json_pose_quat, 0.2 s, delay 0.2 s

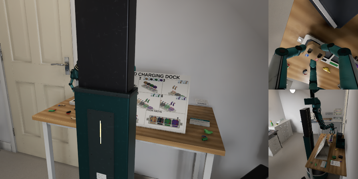R 281 408 83, 2 1 -100, 0 -100 -1, 46, tips 0 -31 152, 29 17 152, -26 15 152. Base. Camera -760 -312 446, 92 28 -27, 30 -95 3
{"arm": {"position": [0.281, 0.408, 0.083], "rotation": [0.007, -1.000, 0.002, -0.008], "gripper": 0.046, "thumb": [0.000, -0.031, 0.152], "index": [0.029, 0.017, 0.152], "middle": [-0.026, 0.015, 0.152]}, "base": [0.000, 0.000, 0.000]}

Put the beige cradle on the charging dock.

{"arm": {"position": [0.273, 0.410, 0.065], "rotation": [0.001, -1.000, -0.005, 0.000], "gripper": 0.031, "thumb": [0.000, -0.019, 0.148], "index": [0.012, 0.007, 0.146], "middle": [-0.010, 0.008, 0.145]}}
